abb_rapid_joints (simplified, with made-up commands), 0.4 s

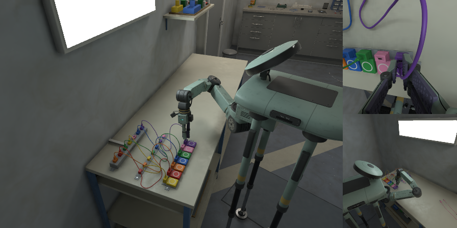R joints 36 100 -66 131 -58 90 84, 458 210 921, -19 16 -97, 27 -94 -21, 10. Torso joints 585. Base. Camera -147 1064 1810, 52 -63 -57, -77 -64 -1
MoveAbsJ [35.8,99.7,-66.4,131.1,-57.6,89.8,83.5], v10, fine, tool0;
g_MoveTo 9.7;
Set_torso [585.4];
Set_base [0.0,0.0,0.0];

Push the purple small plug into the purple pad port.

MoveAbsJ [36.0,99.6,-66.4,131.2,-58.6,90.1,83.1], v20, fine, tool0;
g_MoveTo 5.6;
